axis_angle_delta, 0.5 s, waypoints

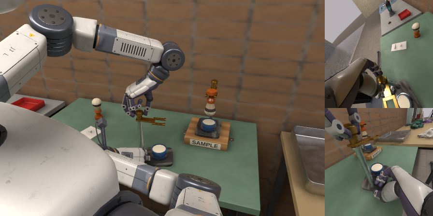R 526 159 31, 65 32 -69, 46 -89 1, 14, tips 15 32 125, 24 61 125, 6 61 125, -10 40 66, -21 39 59. L 557 161 197, 0 1 -100, 53 -85 0, 25, tips 15 -26 124, 23 -66 125, 6 -67 125, -10 -40 66, -21 -39 59. Base. Camera -16 -255 584, 77 44 -47, 49 -87 -1

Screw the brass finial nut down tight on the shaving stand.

right position: 0.1 0.0 -1.6; rotation: 0.11 0.99 0.02 1.5; gripper: 1.9; thumb: 0.0 0.0 -0.1; index: 0.0 0.0 0.1; middle: -0.3 0.7 0.5; ring: 0.0 0.0 0.0; little: 0.0 0.0 0.1
left position: 0.3 0.1 -0.2; rotation: -0.04 -0.01 -1.00 11.4; gripper: 2.1; thumb: 0.0 -0.2 0.0; index: 0.0 0.3 0.0; middle: 0.0 0.5 0.0; ring: 0.0 0.0 0.0; little: 0.0 0.0 -0.1
base: 0.0 0.0 0.0
